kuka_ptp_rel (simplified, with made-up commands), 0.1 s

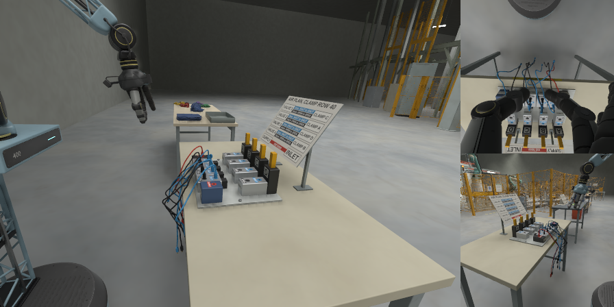R joints 63 7 75 128 -13 41 -69, 546 65 1157, 18 0 -98, 0 100 0, 27, tips 0 -26 176, 30 125 157, 0 24 178, -30 125 157. Torso joints 553. Base. Camera 681 -839 1309, 24 92 -32, 97 -23 5

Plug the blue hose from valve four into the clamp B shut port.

PTP_REL {A1 0.71, A2 -0.07, A3 0.68, A4 -0.14, A5 0.14, A6 0.23, A7 -0.15}
SET_torso({t1 -4.8})
